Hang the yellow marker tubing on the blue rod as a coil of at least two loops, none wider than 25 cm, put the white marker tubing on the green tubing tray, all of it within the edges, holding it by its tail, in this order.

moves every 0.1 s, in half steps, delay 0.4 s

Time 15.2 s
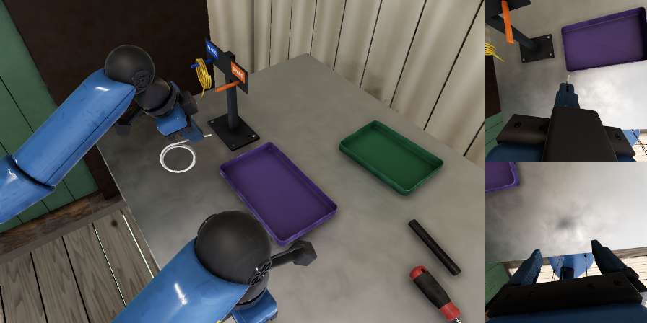C547 R495639299502600510555507417094e437593238 L471631389532590530524523406003e395605322

hold
B503502497
B508504491
B514506486
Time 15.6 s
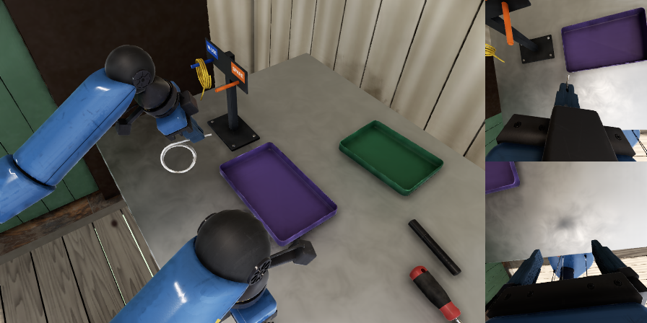C547 R495639300502600510555507417094e437593238 L471631389532590530524523406003e395604322

B519508482
B523511478
B527512474
B530513470
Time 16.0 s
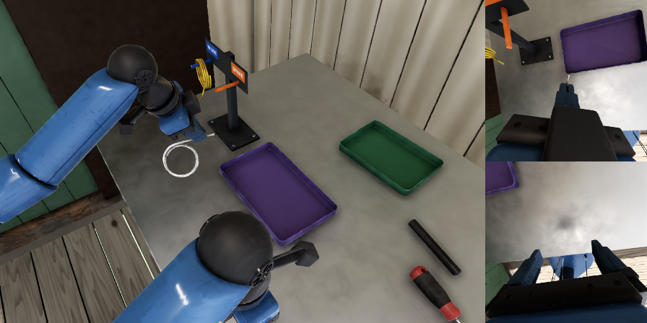C547 R496639299502600510554507416094e439593239 L473630389533590530523523405003e397604323

L500500500 B532514468
B533515466
B535516465
B535516465
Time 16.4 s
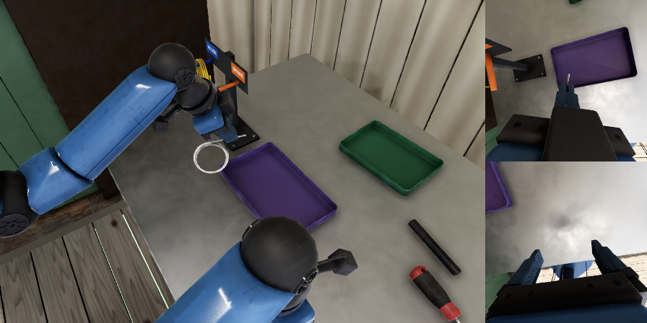C547 R508639297503600509549507413094e446593241 L492631388535590528517523404003e410604328

B534515466
B533515467
B531514469
B528512472
